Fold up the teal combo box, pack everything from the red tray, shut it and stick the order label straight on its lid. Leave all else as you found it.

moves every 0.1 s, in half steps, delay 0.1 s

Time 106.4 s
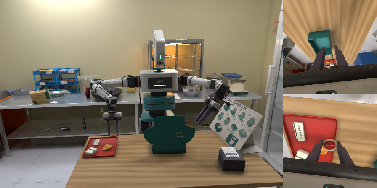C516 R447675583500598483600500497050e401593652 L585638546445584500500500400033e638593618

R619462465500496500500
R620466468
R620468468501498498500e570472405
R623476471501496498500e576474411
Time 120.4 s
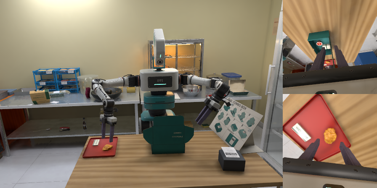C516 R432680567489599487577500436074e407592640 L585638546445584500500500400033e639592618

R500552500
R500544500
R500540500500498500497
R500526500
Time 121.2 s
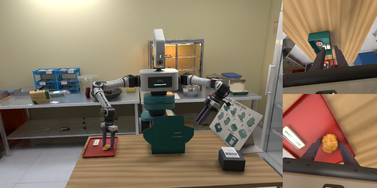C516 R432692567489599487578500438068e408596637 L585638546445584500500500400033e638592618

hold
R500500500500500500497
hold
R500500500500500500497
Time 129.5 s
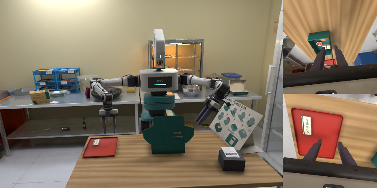C516 R428670583501599483600499502060e398594665 L585638546445583500500500400033e638592618

R375516524
R423510515
R474502505
hold
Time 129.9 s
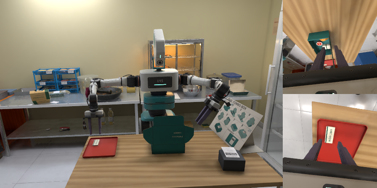C516 R407673587501598483600499502057e397595673 L585638546445584500500500400033e638592618

hold
R500500500500500500497
R500500500500500500497
R501518498
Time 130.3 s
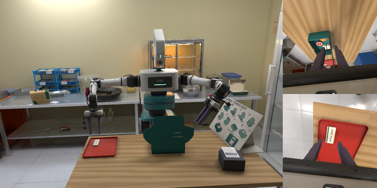C516 R406673587501598483600500502057e397595673 L585638546445584500500500400033e638592618

R503550499
R503566499
R503558499
R500548500
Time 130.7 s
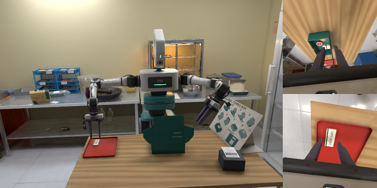C516 R407683587501599483600500502054e397596669 L585638546445584500500500400033e638592618

R500546500
R500534500500498500497
R500516500
hold
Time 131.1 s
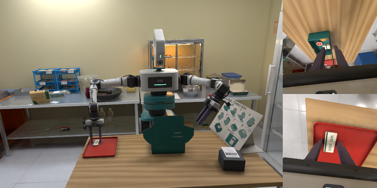C516 R407692587501599483600500503054e397596667 L585638546445584500500500400033e638592618

R502500501500500500497
hold
R500500500500500500497
hold
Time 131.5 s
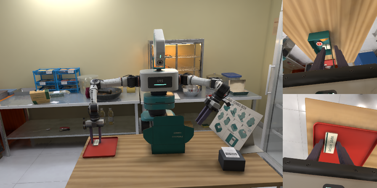C516 R407692587501599483600500503045e397596667 L585638546445584500500500400033e638592618

R500500500500500500497
hold
R500500500500500500497
hold
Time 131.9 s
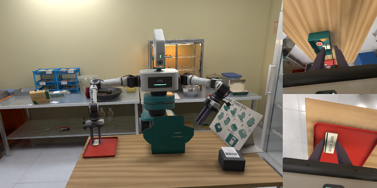C516 R407692587501599483600500503040e397596667 L585638546445584500500500400033e638592618

R500500500500500500497
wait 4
R501468498
R510438497
R543434493
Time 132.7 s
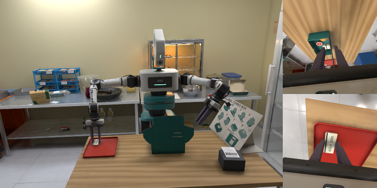C516 R407687586501599483600500503039e397596669 L585638546445584500500500400033e638592618

R579448486
R605460479500502500500
R619470476
R624474475
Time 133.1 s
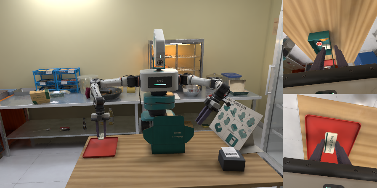C516 R426676583500598483600500502039e398595661 L585638546445584500500500400033e638592618

R623474477e524484421 Le499500502
R623472477
R624472475
R625476478501502498500
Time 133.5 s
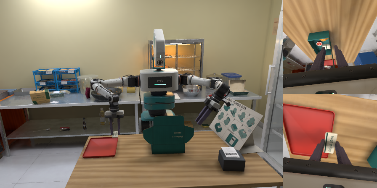C516 R453670578500598483600501502039e405592643 L585638546445584500500500400033e638592618

R624476475e560484407
R623482471e570480409
R624492469
R623504466
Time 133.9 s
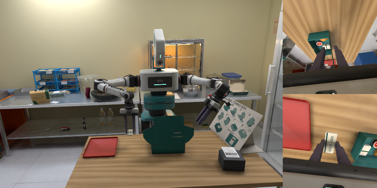C516 R480666572500599483600500501039e421588623 L585638546445584500500500400033e638592618

R622512464
R620516461e604504433
R621518459
R619516459
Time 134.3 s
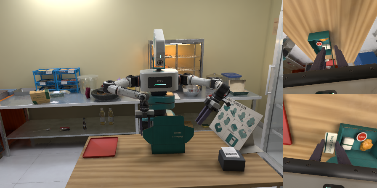C516 R507668564500599483600500501039e444590607 L585638546445584500500500400033e638592618

R611516464
R569510478
R523504492
hold
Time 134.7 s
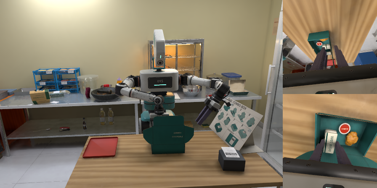C516 R526671558500599484600501501039e459593602 L585638546445584500500500400033e638592618

hold
R499500497
hold
R498520499
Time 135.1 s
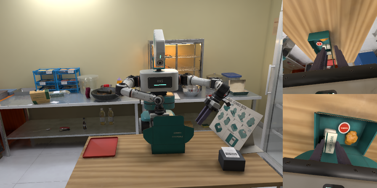C516 R526671558500599483600500501039e459593603 L585638546445584500500500400033e638592618

R500556500e504524500
R500572500e509530499
R500556500
R500532500500500500511
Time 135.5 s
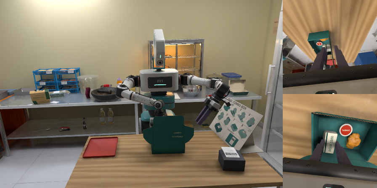C516 R526682558500599483600500501039e460598602 L585638546445584500500500400033e639592618

R500514500
hold
hold
hold
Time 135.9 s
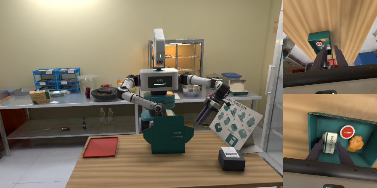C516 R526685558500599483600500501050e461599602 L585638546445584500500500400033e639592618

hold
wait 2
R499468504
R499436508
R500422511
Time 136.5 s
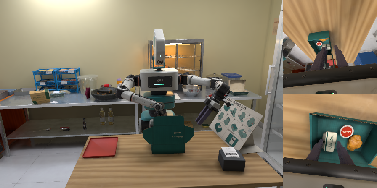C516 R525678559500599483600500501050e459596603 L585638546445584500500500400033e639592618

R495426513e483458504
R458428509e456454513
R417428508
R399426510
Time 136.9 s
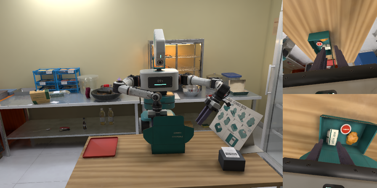C516 R517662561500598483600500501050e449587606 L585638546445584500500500400033e638592618

R400428508
R419432498507506494500
R442438488516512487500
R469454486529522475500
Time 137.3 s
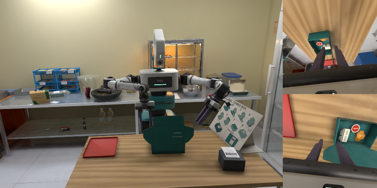C516 R499647561505599487600494497050e434582613 L585638546445584500500500400033e638592618

R490474487539530466500
R499484487543534461500e504522495
R501484486542536458500e507520492
R504482484542536458500e509530493
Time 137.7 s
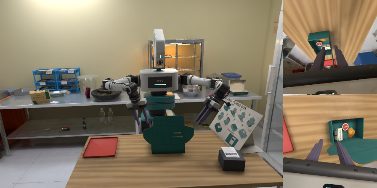C516 R498641558534593513590472467050e435586612 L585638546445584500500500400033e638592618

R507482483542536458500e516536487
R509484482541536460500
R510484480541536460500
R512482481542536458500
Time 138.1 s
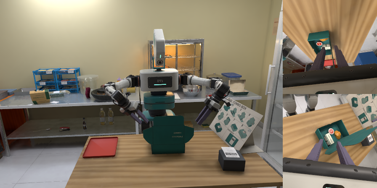C516 R500637554566571526566463434050e439595610 L585638546445584500500500400033e638592618

R511482478542536458500
R511482478542534458500
R512482481542534458500
R514484482542536458500e481570521
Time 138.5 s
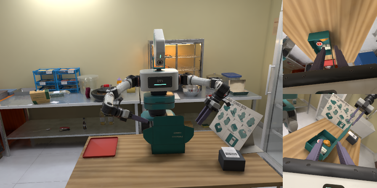C516 R502633550590537523534473410050e441605609 L585638546445584500500500400033e638592618

R510482480541536460500e472582532
R511482478542536458500e471586542
R516482481539534461500e475586548
R535490488525520475500e498566533
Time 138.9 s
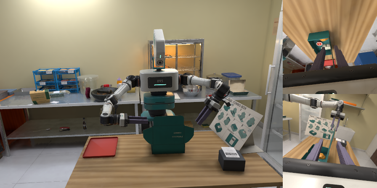C516 R505630545600504504504498400050e435623618 L585638546445584500500500400033e638592618

R557496497508508490480e515540510
R565498500e520524499
R553500501500500500460e516512498
R530500501500500500460
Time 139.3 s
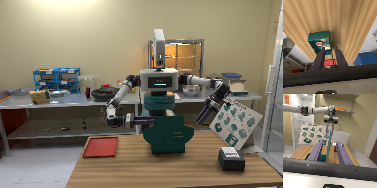C516 R517629545600499501501502400025e439629619 L585638546445584500500500400033e638592618

R511502500499500502475
hold
hold
R500502500500500500500
R500502504493500502500
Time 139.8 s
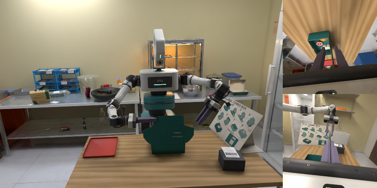C516 R519629545600499501501501400001e439629619 L585638546445584500500500400033e638592618

R500504517457500500500
R500510532418500500500
R501516537401500500500
R499524534397500500500e488532530
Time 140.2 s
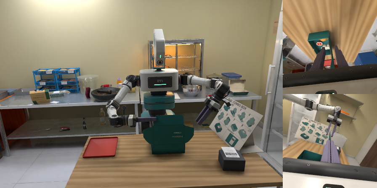C516 R519630550600499501500461408001e437635624 L585638546445584500500500400033e638592618

R500530528395500500500e494530526
R500536522395500500500
R500540515396500502500
R500542511397500500500
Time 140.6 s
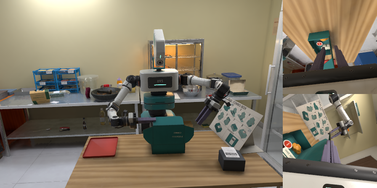C516 R519636556600499501499407463001e437642629 L585638546445584500500500400033e638592618

R499542502397500500500
R500542494399500501500e525512497
R500540485399500501500e526504489
R500536478399500501500
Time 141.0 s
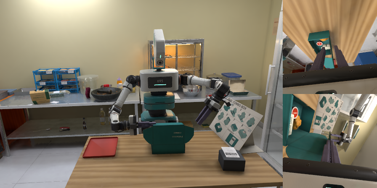C516 R519644556600499502499408539001e443645629 L585638546445584500500500400033e638592618

R500532472399502501500
R499526474412502500500
R500508494478502500500
R500490515551502503500
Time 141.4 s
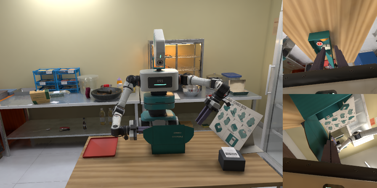C516 R519650551600500502498451587001e448645625 L585638546445584500500500400033e638592618

R499480523585500501500e467506524
R499476523592500500500e465498518
R500472517592500502500
R499470513592498502500
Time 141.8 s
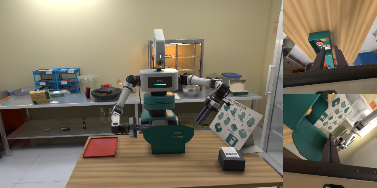C516 R519645555600500501499410544001e441645630 L585638546445584500500500400033e638592618

R500468506592498500500
R499470502585498501521
R500482500553498501500
R499494502522500500500
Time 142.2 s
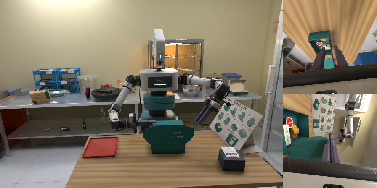C516 R519638556600500501500401484001e438643630 L585638546445584500500500400033e638592618

hold
hold
hold
R494500500500498500504
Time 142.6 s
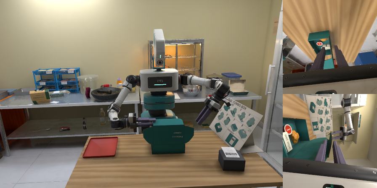C516 R518638557600500501500402479022e438643630 L585638546445584500500500400033e638592618

R458502498496498500500
R426502497494500500500e473482502
R441500496
hold
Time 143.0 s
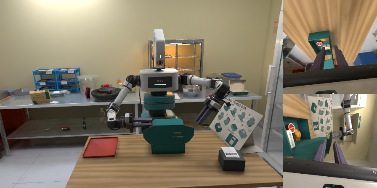C516 R508638556600500501500402482026e434640630 L585638546445584500500500400033e638592618

hold
R502500501
R498500499495498502500
R487502495471486512500
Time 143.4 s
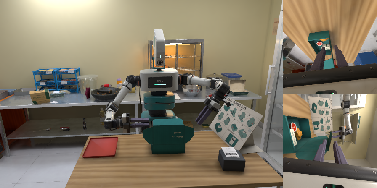C516 R507638556600500501500402482026e434640630 L585638546445584500500500400033e638592618

R478502489447472525503
R475500486434464530500
R477500487430462531504
R480502486429462532500
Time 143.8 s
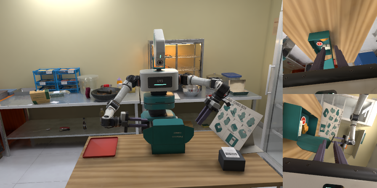C516 R503638553596521518516404524030e442624615 L585638546445584500500500400033e638592618

R479502483429462534500
R479502483429462532500
R479502483429462532503
R479502483429462532500
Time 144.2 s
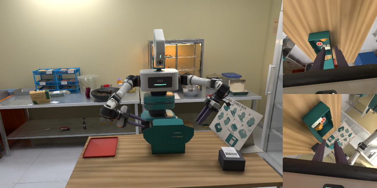C516 R498639550580554524521436574033e445611609 L585638546445584500500500400033e638592618

R478500480429462532500e468480511
R479502481429464532500
R481502484435466528500
R488502491461478517500
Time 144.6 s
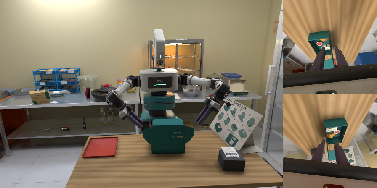C516 R493639546558581506505488599033e437609612 L585638546445584500500500400033e638592618

R497500497487492506500
hold
R500500500
R502504501501502498497 L496504500500500500497
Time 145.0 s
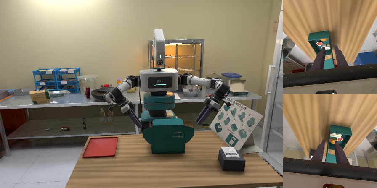C516 R492639545554584501499500600033e436609612 L585638546445584500500500400033e638592618

R515524500 L481524499
R530548499 L463546496
R539560500 L457560496500500500492
R535556499500500500467 L462558498500500500470
